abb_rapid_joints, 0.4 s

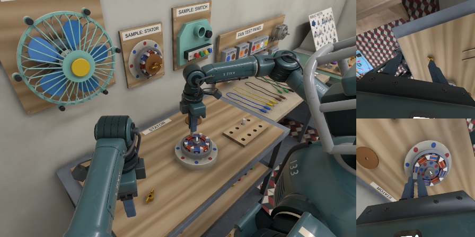R joints 112 11 -104 74 -66 87 -7, 501 -18 115, 0 0 -100, -92 38 0, 10. L joints 143 68 -123 114 -67 98 102, 371 329 158, 0 0 -100, 87 -50 0, 70. Torso joints 294. Base. Camera 39 463 642, 60 -54 -59, -67 -74 -1
T_ROB_R: MoveAbsJ [112.4,10.8,-104.4,74.3,-66.0,87.2,-7.3], vmax, fine, tool0;
T_ROB_R: g_MoveTo 10.3;
T_ROB_L: MoveAbsJ [142.6,68.5,-123.0,113.8,-67.3,98.4,101.5], vmax, fine, tool0;
T_ROB_L: g_MoveTo 70.2;
Set_torso [293.7];
Set_base [0.0,0.0,0.0];

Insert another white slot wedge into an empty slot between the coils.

T_ROB_R: MoveAbsJ [110.8,11.2,-105.3,75.9,-67.3,85.1,-6.4], vmax, fine, tool0;
T_ROB_R: g_MoveTo 0.3;
